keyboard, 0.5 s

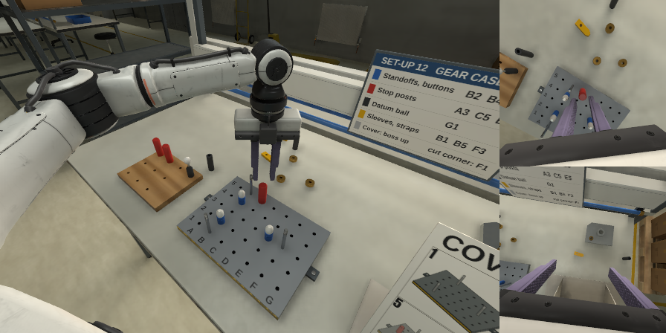R 446 191 136, 19 95 23, 77 0 -64, 128. L 35 374 385, 0 100 0, 100 0 1, 30. Base. Camera 500, 0 67 74, 100 0 0

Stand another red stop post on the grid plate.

L> r21 s1
